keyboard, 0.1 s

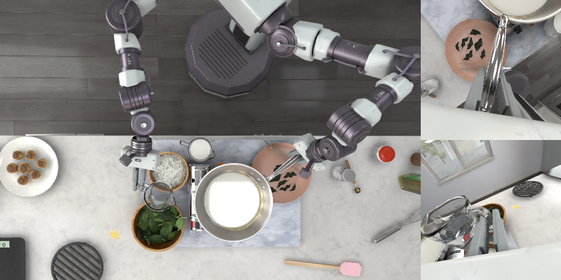R -190 1004 -182, -12 25 -96, -98 11 15, 9. L 313 1055 -81, -26 94 -22, -66 0 75, 23. Camera 1228, 4 100 -2, 100 -4 0

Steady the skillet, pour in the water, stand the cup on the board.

R> d21 r2 s5 q3 x9 L> x23
